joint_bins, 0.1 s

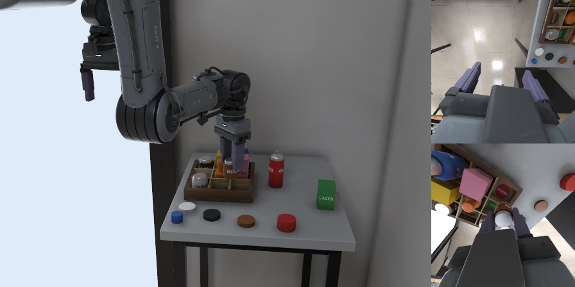R joints -2 1 5 94 29 -92 5, 409 -321 110, 0 0 -100, -62 -78 0, 42. L joints 111 -8 -130 114 -43 4 -154, 320 -21 288, 0 0 -100, 0 -100 0, 94. Torso joints 653. Base. Camera -601 -572 555, 90 26 -35, 28 -96 0

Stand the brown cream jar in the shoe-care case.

131 130 117 129 131 124 136 97 128 128 128 128 128 128 128 255 128 128 128 128
